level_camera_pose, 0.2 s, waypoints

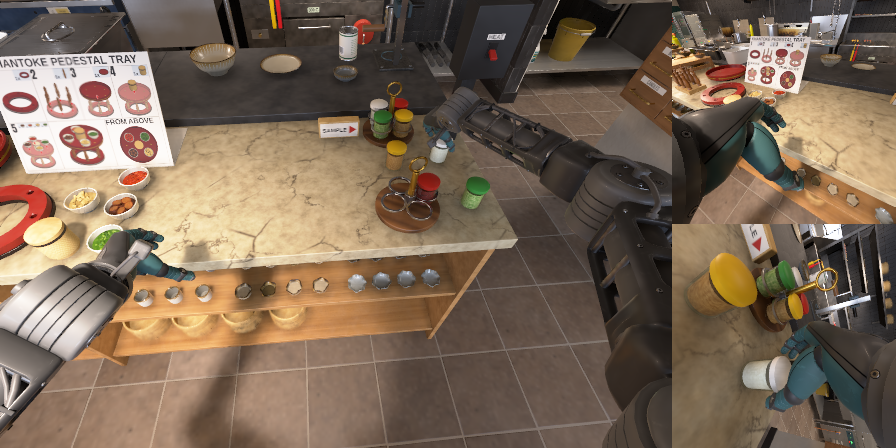R 305 554 752, 47 85 22, -42 0 91, 73, tips 15 3 125, 24 91 126, 6 91 125, -10 41 66. L -284 453 286, 30 85 43, 76 5 -65, 84, tips 15 3 125, 23 -96 125, 7 -96 125, -10 -40 66. Head -41 52. Camera 626, 0 78 62, 100 0 0
R576638438547585522458500591073t500500500i500500500m500500500r500500500 L429613321530585543576505435084t500500500i500500500m500500500r500500500 E500500

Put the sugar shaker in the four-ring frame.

R576638438547585522458500591064t500504500i500496500m500495500
